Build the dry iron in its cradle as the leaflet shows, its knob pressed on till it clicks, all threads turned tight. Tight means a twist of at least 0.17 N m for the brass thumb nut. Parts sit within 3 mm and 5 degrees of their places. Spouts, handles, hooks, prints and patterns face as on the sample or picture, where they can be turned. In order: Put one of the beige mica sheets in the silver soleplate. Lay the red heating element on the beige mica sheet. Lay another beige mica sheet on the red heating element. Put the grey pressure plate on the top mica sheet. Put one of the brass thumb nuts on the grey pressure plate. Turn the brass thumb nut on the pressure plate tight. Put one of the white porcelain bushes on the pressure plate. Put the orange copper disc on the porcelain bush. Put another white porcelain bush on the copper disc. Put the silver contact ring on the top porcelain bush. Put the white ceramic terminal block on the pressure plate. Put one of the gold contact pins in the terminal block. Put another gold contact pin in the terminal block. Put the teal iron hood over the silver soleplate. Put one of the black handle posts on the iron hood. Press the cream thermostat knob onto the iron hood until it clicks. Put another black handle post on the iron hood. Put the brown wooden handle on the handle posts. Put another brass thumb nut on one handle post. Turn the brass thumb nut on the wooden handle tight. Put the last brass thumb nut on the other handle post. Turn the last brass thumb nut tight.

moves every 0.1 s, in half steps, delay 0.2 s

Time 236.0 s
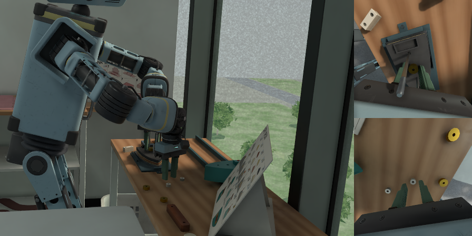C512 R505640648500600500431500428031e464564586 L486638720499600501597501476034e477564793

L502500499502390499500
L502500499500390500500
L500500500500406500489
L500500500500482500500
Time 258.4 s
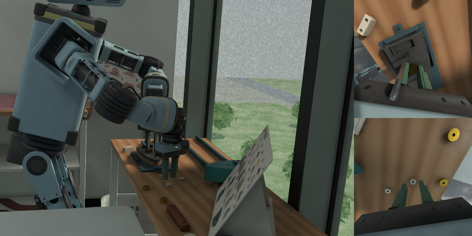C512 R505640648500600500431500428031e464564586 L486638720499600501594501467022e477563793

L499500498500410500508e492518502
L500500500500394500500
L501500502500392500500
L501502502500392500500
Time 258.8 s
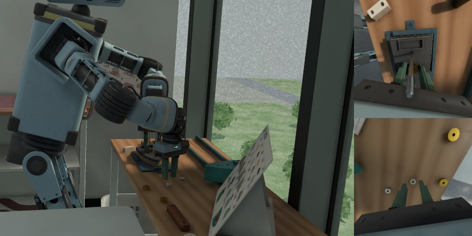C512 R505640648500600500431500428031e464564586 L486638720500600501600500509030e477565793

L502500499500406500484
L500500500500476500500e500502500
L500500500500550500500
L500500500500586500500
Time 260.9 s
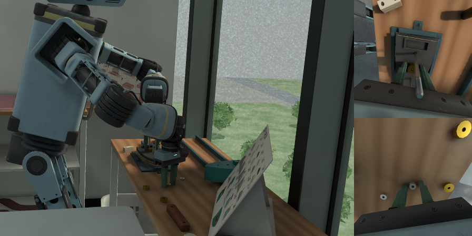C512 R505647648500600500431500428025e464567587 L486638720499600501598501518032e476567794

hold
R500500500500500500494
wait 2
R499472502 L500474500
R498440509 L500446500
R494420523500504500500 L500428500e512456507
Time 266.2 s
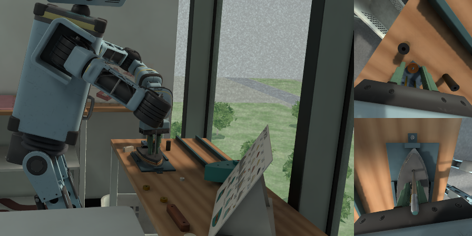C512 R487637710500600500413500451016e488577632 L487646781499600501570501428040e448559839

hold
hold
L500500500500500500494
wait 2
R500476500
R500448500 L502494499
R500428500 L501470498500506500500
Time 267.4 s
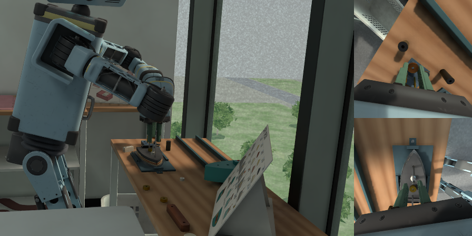C512 R487623710500600501413500451025e491571632 L487639780500600501566501425026e448557840

R517434458 L526458408501566502500
R529456434 L520468403500564500500
R535480417 L516474402500562500500e560486427
R539494410 L509478398498564501500e559486421
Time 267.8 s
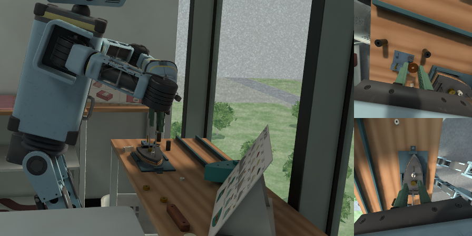C512 R489606705500600500413500451025e494562628 L492628764499600501526502403026e461552830

R539502410500500500506 L502482398498564501500
R538510408 L496490397500564500500
R539512410 L490490399499564498500
R537518411 L482494399499566498500
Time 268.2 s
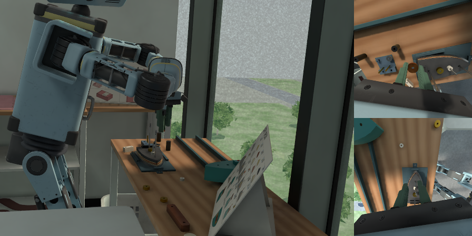C512 R498604686500600500413500451029e487558609 L495623742499600501478501403026e473550813

R538526412 L477500405500566500500
R537534417 L475508418500564500500
R531540427 L477514434498560501500
R521540450 L485522461498540501500
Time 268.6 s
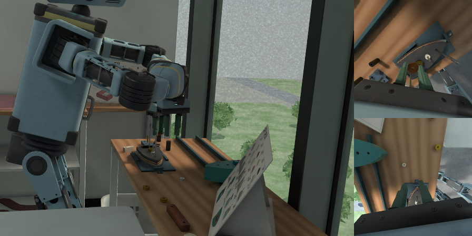C512 R506608666500600500413500451031e477556594 L492622720500600502434501425026e480550794

R511536474 L494526485500522500500
R504522491 L499518498
hold
hold
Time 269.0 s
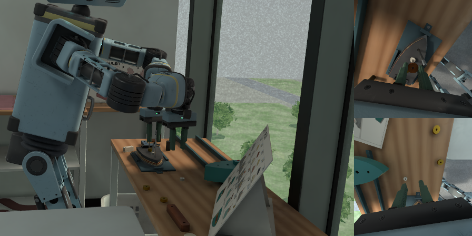C512 R511616655500600500413500451031e471557588 L488626710500600502413501450026e482553784

hold
hold
L500504500
L502508499
L499510498
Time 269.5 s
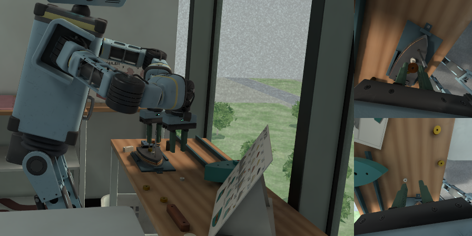C512 R511617654500600500413500451031e470557588 L488627710500600501413501451026e482553784

L499510498
L500506500
hold
L500500500
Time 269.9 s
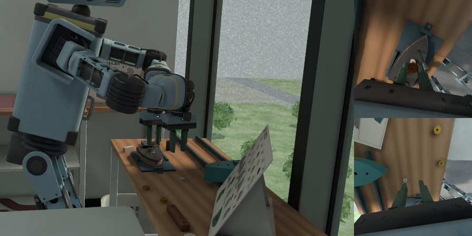C512 R511617654500600500413500451031e471557588 L488629710500600502413501451026e482555784

hold
L500502500
L500518500e499502496
L500536500
L500538500
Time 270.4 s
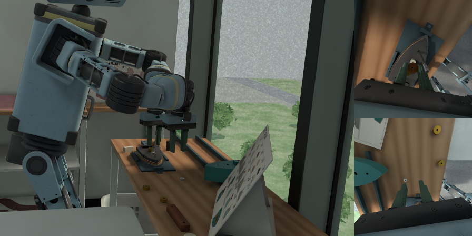C512 R511617654500600500413500451031e471557588 L488630710500600501413501451026e481555784

L500528500
L500514500
L500504500500500500510
hold
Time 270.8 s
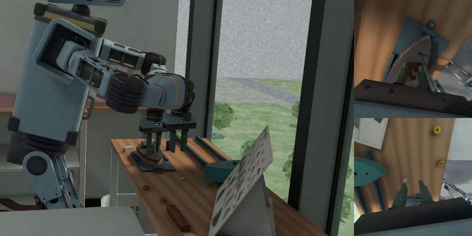C512 R511617654500600500413500451031e470557588 L488637710500600502413501451026e481558782

hold
hold
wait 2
R508508514 L500472500
R516522529 L503444503
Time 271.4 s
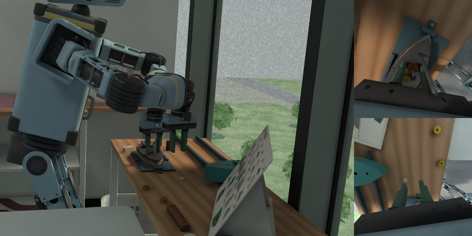C512 R511617654500600500413500451031e470557588 L488637710500600502413500451036e481558782

R519546538e529520536 L521432521500490500500
R520566540 L535434542500480500500
R519574536 L543454565500476500500
R514572527 L546482583500476500500
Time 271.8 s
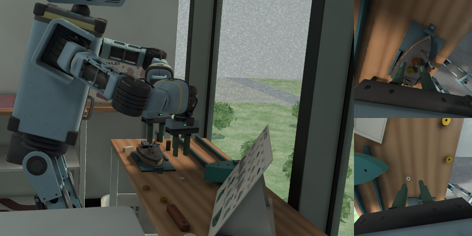C512 R514625661500600500413500451031e474560593 L491625713500600501416501446036e482553785

R508556514 L534504592500476500500
R504538505 L521516598500478500500e472496578
R500518500 L505524598500478500500e466498580
R498506501 L492528598500480500500
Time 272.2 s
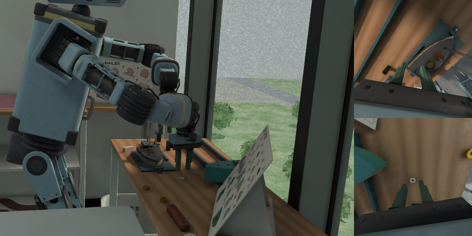C512 R517639666500600500413500451031e478567600 L499622732500600501427501432036e479549800

L482534597501482502500
L476536592500482500500
L471542587500480500500
L467544576500482500500
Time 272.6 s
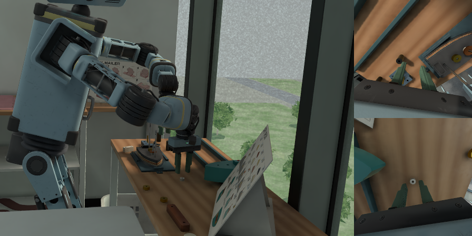C512 R517640666500600500413500451031e477568601 L497628753499600501438500422036e470550818

L476542555502486499500
L485536529502490499500
L495520512
hold
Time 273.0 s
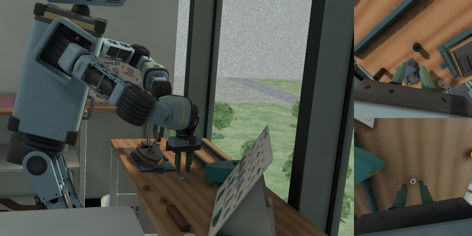C512 R517640666500600500413500451031e477568601 L491638768500600501448501415036e460554830

hold
hold
R500516500
R500532500
R500534500
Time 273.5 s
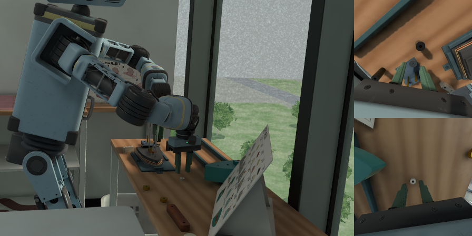C512 R517640666500600500413500451031e477568601 L491639768500600501449501414036e459555831

R500526500
hold
R500504500
hold
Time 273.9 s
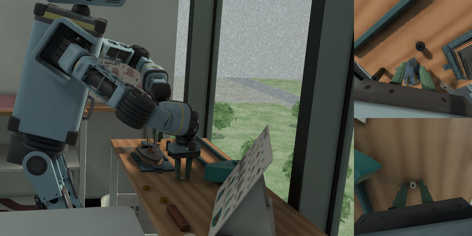C512 R517646666500600500413500451031e477571602 L491639768500600502449501414036e459555831

R500500500500498500479
hold
hold
hold
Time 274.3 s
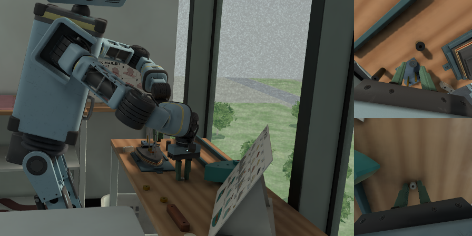C512 R517647666500600500413500450017e477571602 L491639768500600502449501414036e459555831

hold
R500500500500500500494
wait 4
R498470501
R495438505
R488416518
R478410531
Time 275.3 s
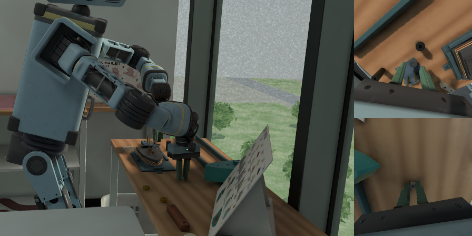C512 R517645666500600500414500450016e477570602 L491639768500600502449501414036e459555831

R471410546e522470512
R464418556e528474525
R458430564
R453436569
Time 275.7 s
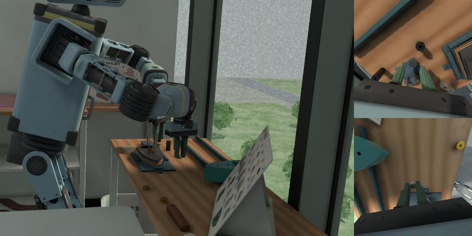C512 R513625672500600500413501450016e480564602 L491639768500600502449501414036e459555831

R450444574
R449452579
R447460584
R445474584
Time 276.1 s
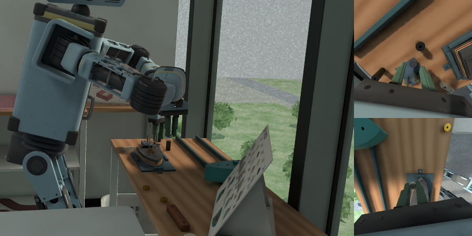C512 R503611687500600500413500450016e487561611 L491639768500600502449501414036e459555831

R447502577
R456532564
R475566538
R493588512e487538504
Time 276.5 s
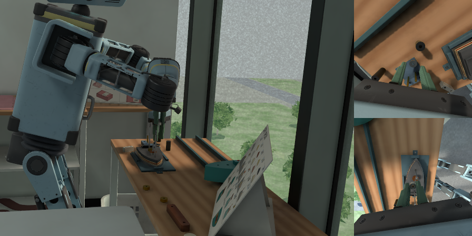C512 R491606705500600500413500450016e493563628 L491639768500600502449501414036e459555831

R499578498e488530493
R501552498
R500526500
R500508500
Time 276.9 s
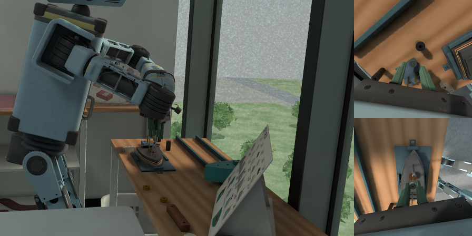C512 R487622710500600500413500450016e492570632 L491639768500600502449501414036e459555831

hold
hold
R500502500500502500500
R502504499
R502506499
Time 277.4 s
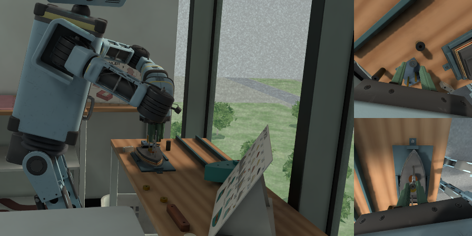C512 R487625710500600501413500450016e491572632 L491639768500600502449501414036e459555831

R500510500
R500512500
hold
hold
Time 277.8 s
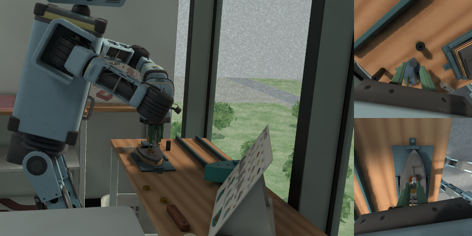C512 R487627710500600501413500451016e491573632 L491639768500600502449501414036e459555831

hold
R500518500 L500510500
R499534498 L498520501
R499534498 L498524501e503506495
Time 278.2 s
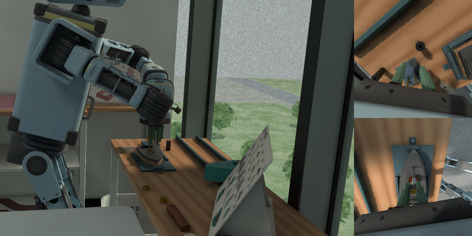C512 R487627710500600501413500451016e490573632 L491639768500600501449501414036e459555831

R502522499 L500522500
L500520500
R500504500 L499516498
L500508500
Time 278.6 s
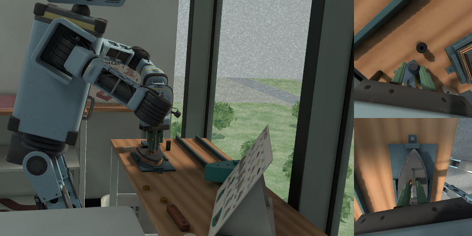C512 R487634710500600501413500451016e489576632 L490644768500600502449501414036e459556830

L500502500
hold
R500500500500500500510 L500500500500500500480
R500500500500500500509
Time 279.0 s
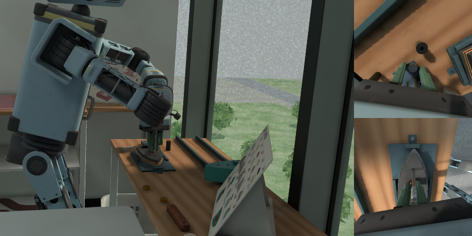C512 R487634710500600501413500451016e489576632 L490646768500600502449501414036e459558830

hold
R500500500
hold
L500500500500500500493
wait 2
R500472500
R502442499500502500500
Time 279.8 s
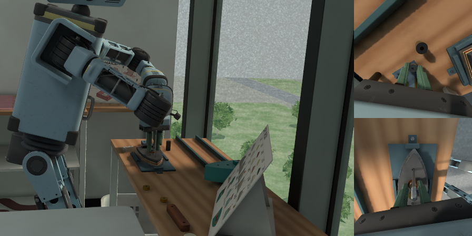C512 R487634710500600501413500451025e489576632 L490646768500600502449501414022e459558830

R513422501500514500500
R528418503500526500500
R557430505500538500500 L502500499
R584450503500548500506 L502496499
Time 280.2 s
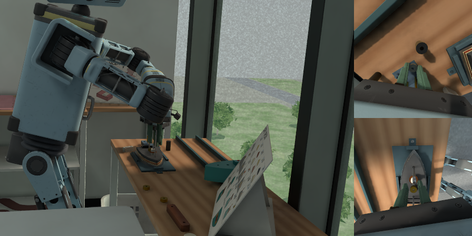C512 R489623710500600501411500455025e491572632 L490646768500600502449501414022e459558830

R599468499500552500500 L501472498
R602478492500552500500 L504448493500504500500
R601486484500550500500 L514436469500510500500
R604494477500550500500e508480506 L525436443501514502500
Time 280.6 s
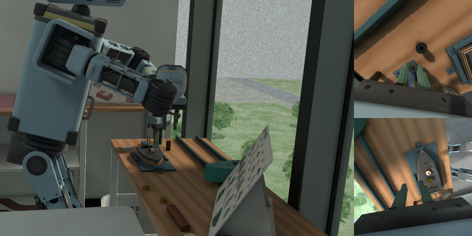C512 R505611710500600500401500487031e494566634 L491643768500600502449501414022e459556830

R601500467499550498500 L531446425501518502500
R600504457499552498509 L532458414500518500500
R592508449500550500500 L524468410500518500500
R588510442499550498500 L517472406500520500500e547488422
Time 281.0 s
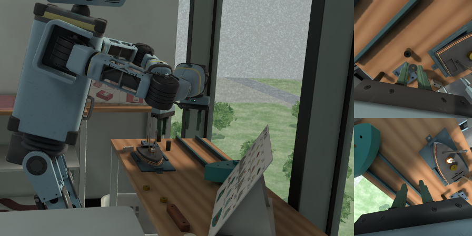C512 R528609705500600500403500526031e495562635 L495630757499600502440501420022e466551823

R582512435499550498500 L508476402499520498500e540488420
R577514426499550498500 L497480401499522498500e534494420
R569516422501550498500 L481486404498522501500e528500422
R562522418499552498500 L468494407498522501500
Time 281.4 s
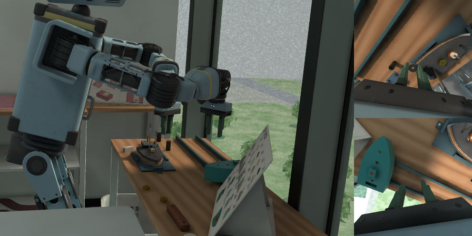C512 R547612693499600500420500560040e496560635 L500624737500600502429501429022e476549806

R555524416499552498500 L456500417499524498500
R548524420500550500500 L451510429500524500500
R531526441500542500500 L465522456500518500500
R518520468499532498500 L482528482500510500500
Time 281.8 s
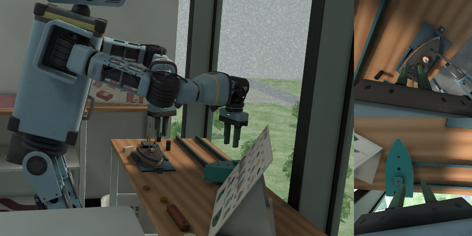C512 R561616675500600500449500586040e496560634 L493622716500600501418501443022e481549790

R507512488499516498500 L495520497
hold
hold
L500500500500502500500
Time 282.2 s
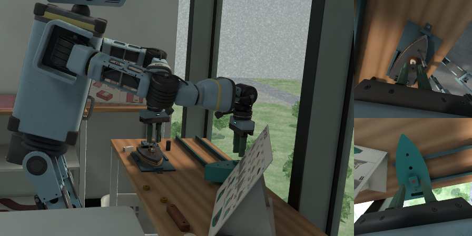C512 R566621666500600500472500596040e496561634 L488627710500600502413501450022e482553784

hold
hold
hold
L500502500500498500500
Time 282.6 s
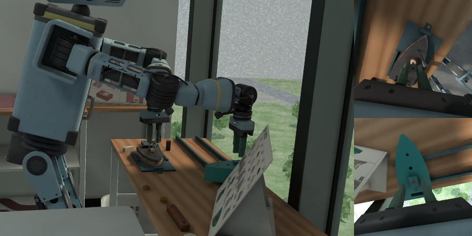C512 R566621666500600500472500596040e496561634 L488627710500600502413501451022e482553784

L500506500
L500510500
L500510500
L500512500
L500512500
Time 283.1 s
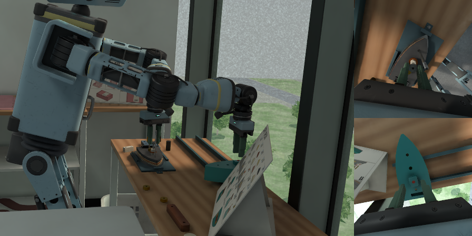C512 R566621666500600500472500596040e496561634 L488628710500600502413501450022e482554784

L500512500
L500512500
L500512500
L500510500
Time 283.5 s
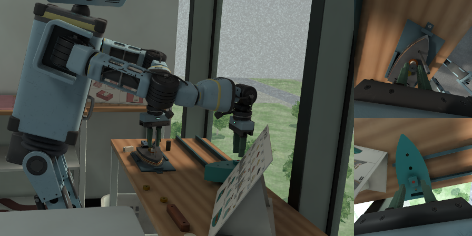C512 R566621666500600500472500596040e496561634 L488631710500600502413501451022e481555783

L500510500
L500508500
hold
hold
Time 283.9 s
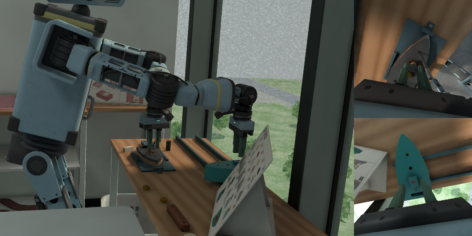C512 R566621666500600500472500596040e496561634 L488633710500600502413501451022e481556783

hold
L500500500500500500510
L500500500500500500509
hold
hold
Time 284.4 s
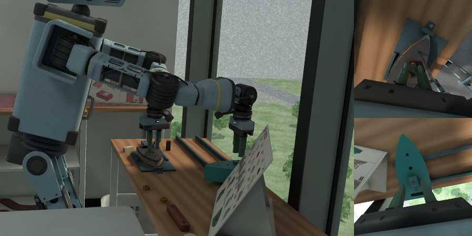C512 R566621666500600500472500596040e496561634 L488633710500600502413501451026e481557783

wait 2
L500472500
L499444504500500500507
L497430526498496499500
L492434552495494497514
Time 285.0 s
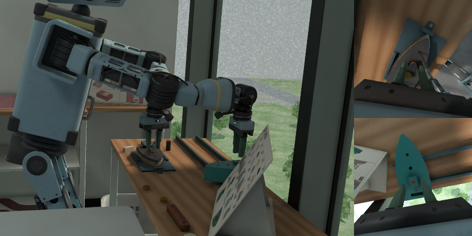C512 R566621666500600500472500596040e496561634 L488631710500600501413501451031e481556783

L482458576493490498500e484468590
L471488589493488496500
L457512589493488496500
L446526582492488494512
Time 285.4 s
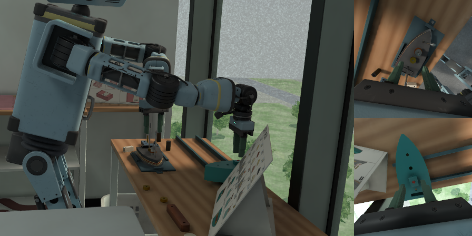C512 R566621666500600500472500596040e496561634 L486618721502600498416501446048e480548797

L438538567492488494500
L431546557493488496500
L432552546495488495500
L435558535495490495500
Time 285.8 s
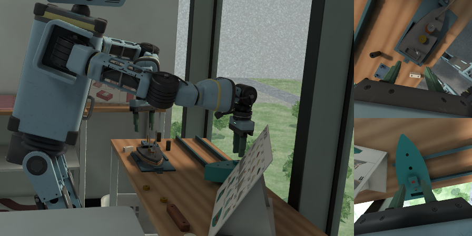C512 R566621666500600500472500596040e496561634 L475623738507599492421501439060e470551818

L454552521
L476540511500498500500
L491524505500498500500
hold
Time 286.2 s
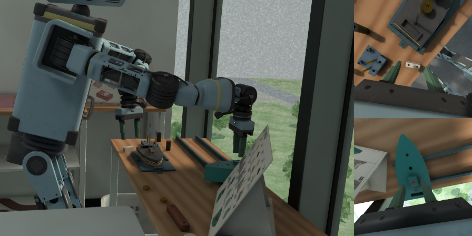C512 R566621666500600500472500596040e496561634 L461635746511599489425501434060e461560826

hold
hold
L500518500
L500536500
